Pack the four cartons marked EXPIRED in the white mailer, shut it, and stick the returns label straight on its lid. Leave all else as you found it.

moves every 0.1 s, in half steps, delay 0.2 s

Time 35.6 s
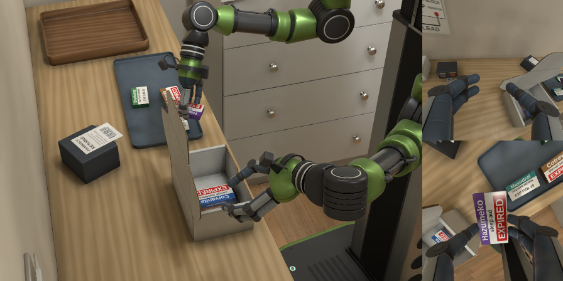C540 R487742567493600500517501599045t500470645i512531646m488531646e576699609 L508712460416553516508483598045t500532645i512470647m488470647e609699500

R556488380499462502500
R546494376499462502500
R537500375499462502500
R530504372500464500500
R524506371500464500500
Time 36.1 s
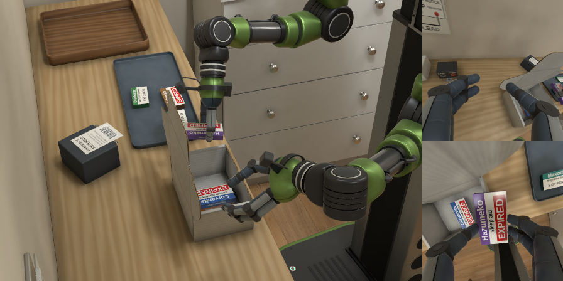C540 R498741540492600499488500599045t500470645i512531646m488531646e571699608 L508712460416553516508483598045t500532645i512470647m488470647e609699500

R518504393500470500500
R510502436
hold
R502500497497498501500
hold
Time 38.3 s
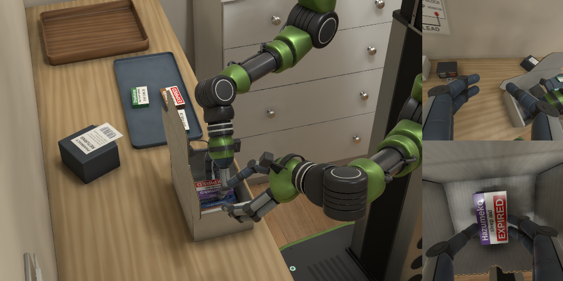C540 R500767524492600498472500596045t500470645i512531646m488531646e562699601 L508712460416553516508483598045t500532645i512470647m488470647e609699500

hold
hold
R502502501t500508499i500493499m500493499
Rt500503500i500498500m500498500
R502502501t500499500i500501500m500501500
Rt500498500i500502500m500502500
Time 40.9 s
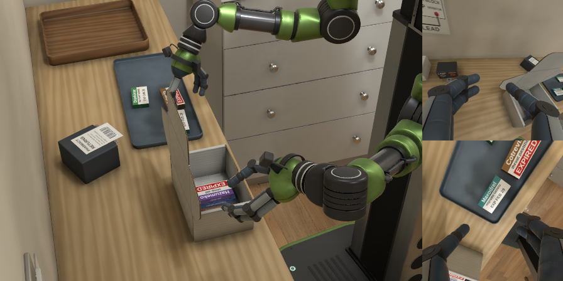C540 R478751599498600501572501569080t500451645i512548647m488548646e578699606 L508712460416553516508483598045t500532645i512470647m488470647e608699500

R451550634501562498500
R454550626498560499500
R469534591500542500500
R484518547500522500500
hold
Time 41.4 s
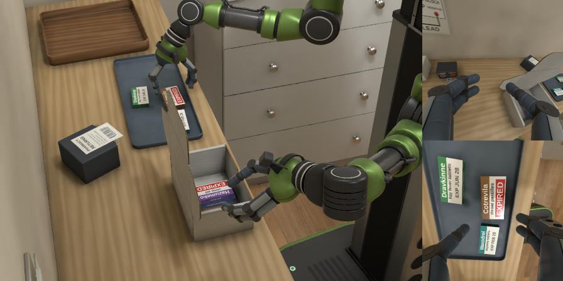C540 R468761626500600499595500532080t500451645i512548647m488548646e567699607 L508712461416553516508483598045t500532645i512470647m488470647e609699500

R501500503502502501500
hold
R500504500t500505500i500496499m500495500
R501524503t500506500i500495499
R502548504t500506500i500495500m500495500
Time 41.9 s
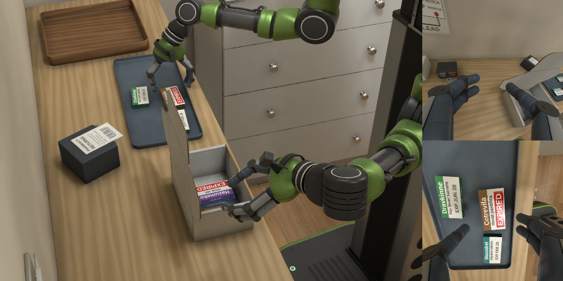C540 R468762628500600500596500529079t500452645i512548647m488548646e567699608 L508712460416553516508483598045t500532645i512470647m488470647e609699500

R502558504t500505500i500494500m500495500
R503554502t500505500i500495500m500495500
R502540501t500505500i500495500m500495500
R503526499t500505500i500495500m500495500
R503514499t500505500i500495500m500495500
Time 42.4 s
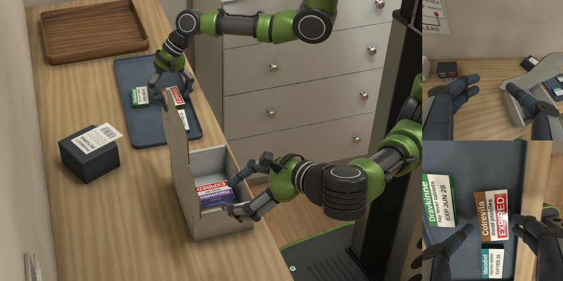C540 R468772629500600500596500529062t500461645i512540646m488540646e565699608 L508712461416553516508483598045t500532645i512470647m488470647e609699500

Rt500505500i500495500m500495500
R502500501t500505500i500495500m500495500
Rt500505500i500495500m500495500
Rt500501500i500499500m500499500
Rt500505499i500497500m500496500
Rt500510498i500493499m500493499
R500494500t500511498i500492499m500492499
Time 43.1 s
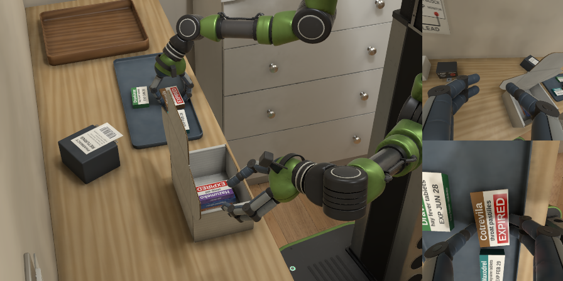C540 R468774629500600500596500529051t500466645i512534646m488534647e565699608 L508712461416553516508483598045t500532645i512470647m488470647e609699500

R502464497500498500500t500511498i500491499m500491499
R504430491500496500500t500511498i500490498m500490498
R512410469500484500500
R519408445502472501500
R527418422501462503500
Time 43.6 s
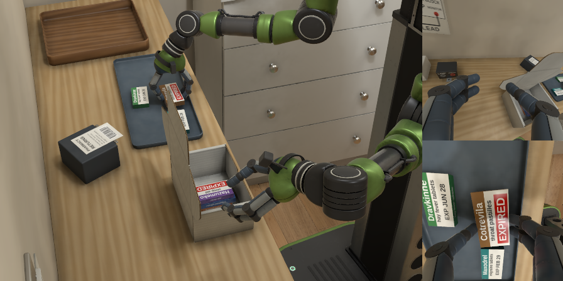C540 R468767628500600500595500531049t500468645i512533646m488533647e567699608 L508712461416553516508483598045t500532645i512470647m488470647e609699500

R532432408501458503500
R538448400499454502500
R538460395499454502500
R539470394501452503500
R539478391501454503500
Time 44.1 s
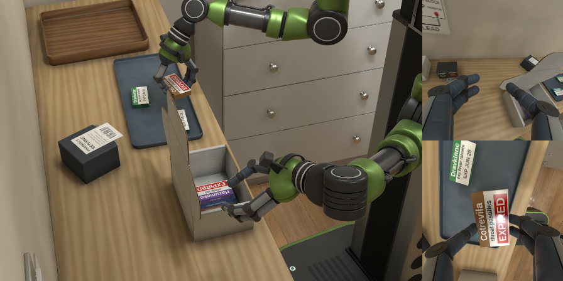C540 R474751609498600501582501557049t500468645i512533646m488533646e576699606 L508712460416553516508483598045t500532645i512470647m488470647e609699500

R539480391499454502500
R538480392500454500500
R538476392500452500500
R538476392501452503500
R539474394499452502500
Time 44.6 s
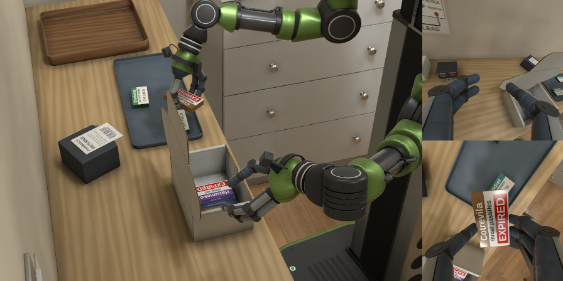C540 R482746585496600501557501582048t500468645i512533646m488533646e580698608 L508712460416553516508483598045t500532645i512470647m488470647e609699500

R541476395499454502500
R542478393499454502500
R545482393499454502500
R544488390499454502500
R543494389499454502500
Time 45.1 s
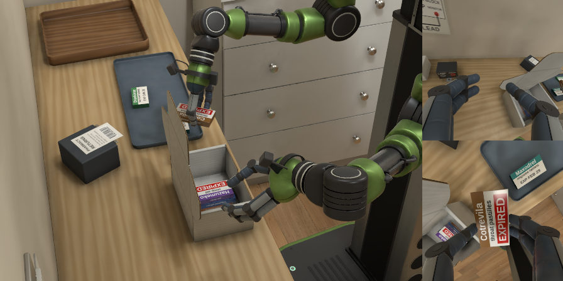C540 R491741562494600501524501597048t500468645i512533646m488533646e577699610 L508712460416553516508483598045t500532645i512470647m488470647e609699500

R538500385501452503500
R530504382501452503500
R524506381501452503500
R518504386499456502500
R511502420499470502500
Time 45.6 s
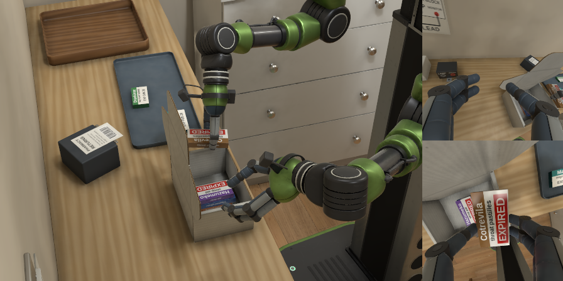C540 R499741534492600499485500599048t500468645i512533646m488533646e567699605 L508712460416553516508483598045t500532645i512470647m488470647e609699500

R506500460
R504498491498496499500
hold
hold
hold
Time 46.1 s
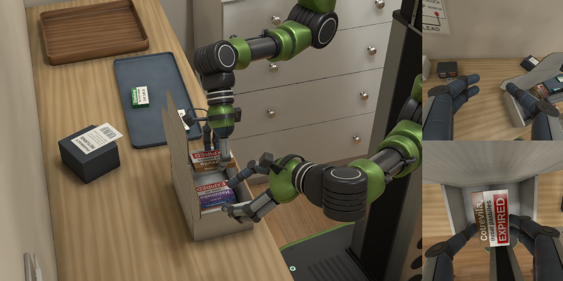C540 R501742523492600498472500596048t500468645i512533646m488533646e562699600 L508712460416553516508483598045t500532645i512470647m488470647e609699500

hold
R500538500
R502576501
R502604504
R502602504
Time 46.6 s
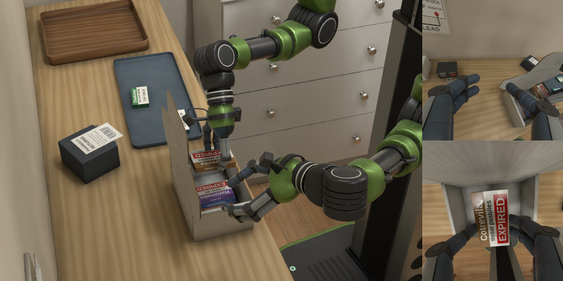C540 R500745523492600498472500596048t500468645i512533646m488533646e563699601 L508712460416553516508483598045t500532645i512470647m488470647e609699500

R502580504
R502552501
R502526501
hold
hold
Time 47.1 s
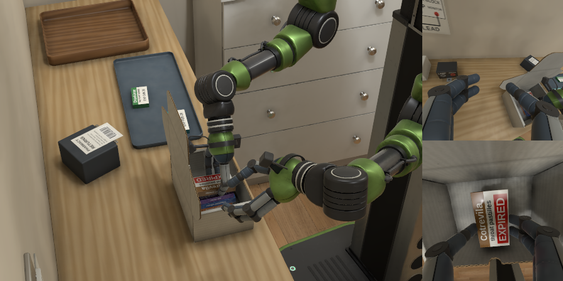C540 R501763524492600498472500596048t500468645i512533646m488533646e563699601 L508712460416553516508483598045t500532645i512470647m488470647e609699500

hold
hold
Rt500508499i500493499m500494499
R502502501t500503500i500498500m500498500
Rt500499500i500501500m500501500
Rt500498500i500502500m500502500
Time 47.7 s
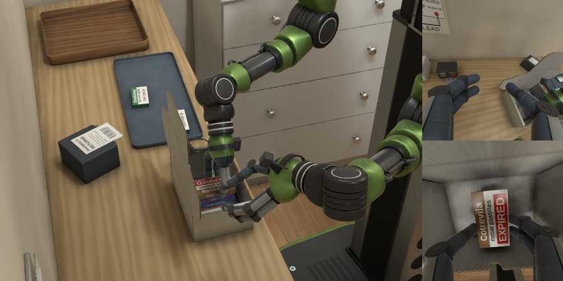C540 R501764524492600498472500596049t500467645i512533646m488533646e563699601 L508712460416553516508483598045t500532645i512470647m488470647e609699500

Rt500497500i500503500m500503500
R501492503t500496500i500504500m500504500
R501454503t500493500i500506500m500506500
R497408508498498503500i500504500m500504500
R492378526489488512500
R483372549481478521500i500501500m500501500
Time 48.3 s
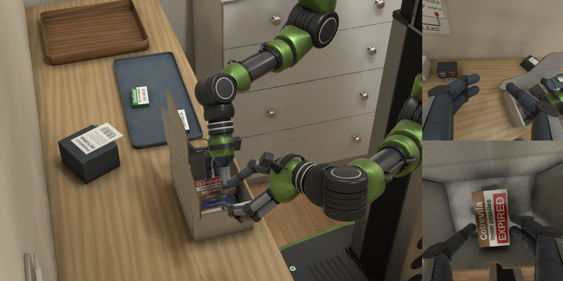C540 R501760524492600498472500596062t500460645i512539647m488539646e563699601 L508712460416553516508483598045t500532645i512470647m488470647e609699500

R474374569473470528500
R464378580469464534500 L497498508498502499500
R454388585464460541500 L479506527495512497500
R441402586462458544500 L456514550492522494500
R423424583461458546500 L442520567489530495500
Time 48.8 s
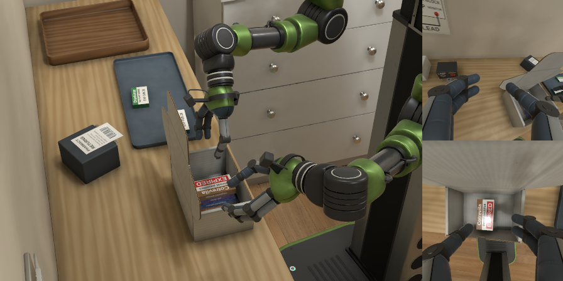C540 R495733535476595478454509588065t500458645i512540647m488540646e572699609 L508712461417553516508483598045t500532645i512470647m488470647e608699499

R409442578462460549500 L436522572487532494500
R397466575462460549500 L436522572487534494500
R396482567464462545500 L440520570488534492500
R427492547473474532500 L459512549492524494500
R462496523
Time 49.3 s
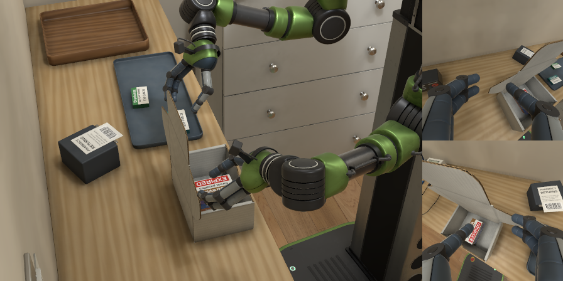C540 R476718551459571442425510566065t500458645i512540647m488540646e567699607 L495717475424559529530491595045t500532645i512470647m488470647e598697494

L499500509
hold
hold
hold
hold
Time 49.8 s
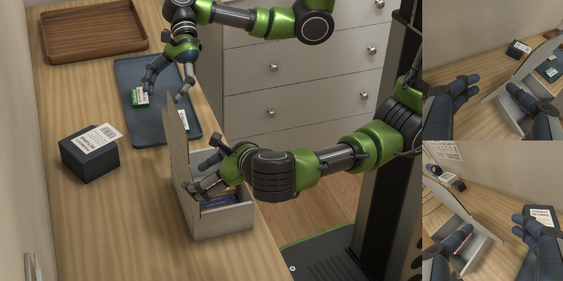C540 R469718555458561433419508558065t500458645i512541647m488540646e563699607 L491718480428561534537493593045t500532645i512470647m488470647e596696493

L498500499
L498500499
R503498502 L498498499
hold
hold
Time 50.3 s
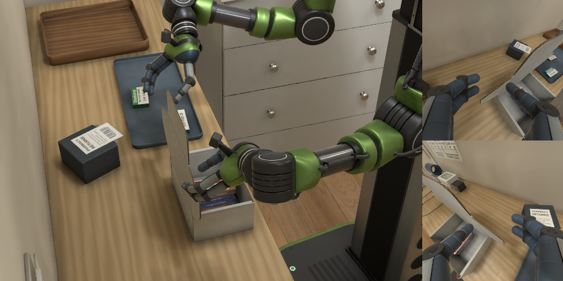C540 R469718555458561433419508558065t500458645i512541647m488540646e563699607 L491718480428561534537492593045t500532645i512470647m488470647e595696493

hold
hold
R503512492t500508500i500495500m500495500 L500512507
R504524483t500510500 L497524515
R505532479t500505500i500495500m500495500 L495534521
R505534479t500504500i500495500m500495500 L494534523
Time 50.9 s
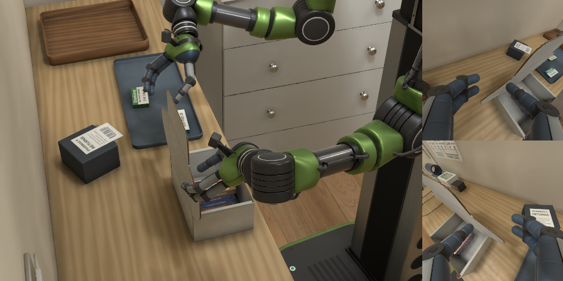C540 R469719554458561433419508558060t500462645i512538647m488538646e564699607 L490719480428561534537493593045t500532645i512470647m488470647e595696493

R506534477i500495500m500495500 L492534522
R505534479501500498500t500501500i500499500m500499500 L494532520501498498500
R506522485502510487500t500505500i500497500m500497500 L497524515506490487500
R506512492503520475500t500501500 L500512510511480476500
R508502498503530471500t500504499i500496499m500497499 L505504506512470472500
